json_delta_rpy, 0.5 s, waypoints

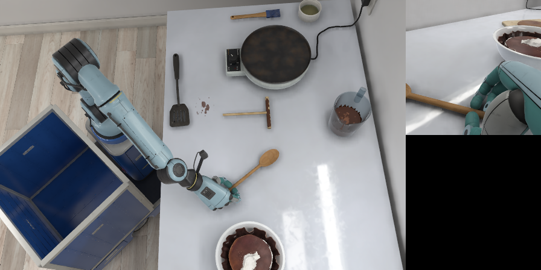R 354 -646 882, 54 -7 -84, -13 -99 0, 0, tips 21 42 128, 22 67 130, 8 52 84, -12 48 74, -25 48 67. Camera 111 -906 2212, 22 33 -92, 70 -71 -9

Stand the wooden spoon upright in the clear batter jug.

{"arm": {"position": {"x": 18.3, "y": -4.3, "z": 89.9}, "rotation": {"roll": -3.7, "pitch": 4.5, "yaw": 2.9}, "thumb": {"thumb_x": 0.0, "thumb_y": 7.0, "thumb_z": -3.0}, "index": {"index_x": 1.0, "index_y": -7.0, "index_z": -3.0}, "middle": {"middle_x": 0.1, "middle_y": 0.1, "middle_z": -7.9}, "ring": {"ring_x": 0.1, "ring_y": 1.1, "ring_z": -6.0}, "little": {"little_x": -0.2, "little_y": 1.0, "little_z": -4.8}}}
